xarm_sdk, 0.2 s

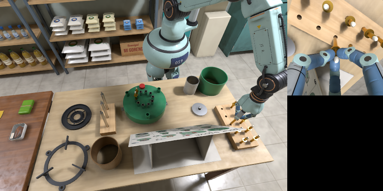R 580 -35 122, 0 0 -100, 93 -38 0, 4, tips 0 -9 146, 10 6 146, -8 4 146. Base. Camera 654 -610 766, -52 30 -80, 52 86 -1
arm.set_servo_cartesian([580.4, -35.3, 122.2, 180.0, -0.2, 67.9])
arm.set_gripper_position(22)
arm.move_thumb(0.0, -8.7, 145.7)
arm.move_index(10.3, 5.6, 146.0)
arm.move_middle(-8.2, 3.9, 146.0)
base.move(0.0, 0.0, 0.0)

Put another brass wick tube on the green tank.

arm.set_servo_cartesian([562.2, -49.7, 146.9, 180.0, -0.2, 66.1])
arm.set_gripper_position(24)
arm.move_thumb(0.0, 5.8, 137.1)
arm.move_index(-9.7, -5.6, 132.1)
arm.move_middle(11.8, -6.0, 133.0)
base.move(-0.3, -0.1, 0.0)
